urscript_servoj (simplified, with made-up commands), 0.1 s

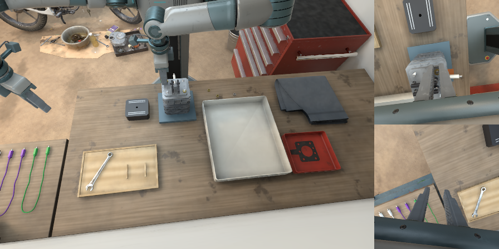R joints 126 66 -115 94 -76 97 -123, 559 -511 226, 0 0 -100, 52 85 0, 33. L joints 112 9 -96 111 -71 80 8, 452 -64 185, 0 0 -100, -100 2 0, 12. Torso joints 670. Base. Camera 973 -44 813, -43 7 -90, 12 99 2
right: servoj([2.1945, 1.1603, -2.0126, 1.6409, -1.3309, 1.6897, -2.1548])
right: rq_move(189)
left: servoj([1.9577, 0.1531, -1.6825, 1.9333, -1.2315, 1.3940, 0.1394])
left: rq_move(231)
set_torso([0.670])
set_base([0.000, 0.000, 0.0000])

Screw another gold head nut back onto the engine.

right: servoj([2.1942, 1.1601, -2.0128, 1.6420, -1.3311, 1.6891, -2.1535])
left: servoj([1.8958, 0.1633, -1.6123, 1.9498, -1.2714, 1.4651, -0.4762])
left: rq_move(255)
set_base([0.000, 0.000, 0.0001])
